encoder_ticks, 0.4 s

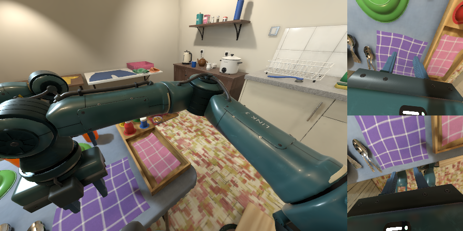R joints 101 -8 -84 98 101 -93 90, 281 124 167, 0 0 -100, 29 -96 0, 44. L joints 98 43 -86 100 -83 99 -104, 462 185 170, 0 1 -100, 31 -95 -1, 44. Torso joints 263. Base. Camera 115 -25 470, 80 -24 -55, -29 -96 0
3194,1961,1092,3165,3201,989,3067,44,3164,2535,1069,3190,1106,3169,869,44,263,0,0,2048

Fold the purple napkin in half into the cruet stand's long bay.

3195,1960,1092,3165,3201,988,3067,44,3164,2535,1069,3191,1106,3169,868,44,263,-5,13,2050
